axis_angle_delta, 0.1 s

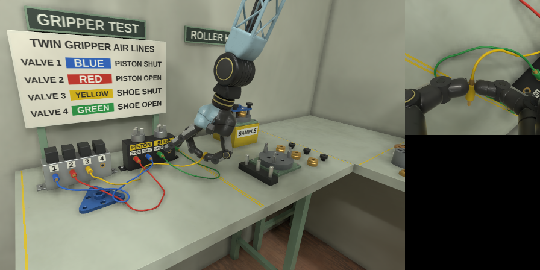R 682 -303 61, 28 -1 -96, 95 13 28, 6, tips 0 -17 157, 30 108 170, 0 12 159, -30 94 176. Camera 417 326 369, 37 -87 -33, -91 -41 5

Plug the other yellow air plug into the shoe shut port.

position: 1.0 0.8 0.0; rotation: 0.15 -0.54 0.83 12.1; gripper: 0.0; thumb: 0.0 1.3 -0.7; index: 0.0 0.0 0.0; middle: 0.0 -2.0 -1.2; ring: 0.0 0.0 0.0
